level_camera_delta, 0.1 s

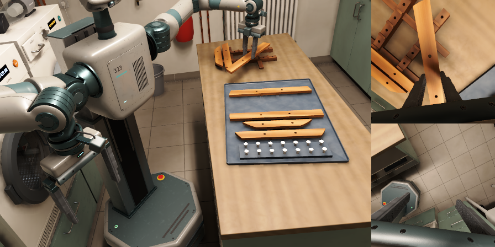R -289 548 463, 0 100 0, -56 0 -83, 128. L 250 696 1453, -6 100 6, 74 9 -67, 39. Base. Camera 791, -7 60 79, 99 12 0

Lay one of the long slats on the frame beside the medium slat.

R500500500500500500500 L489499536501477502486 B500500500
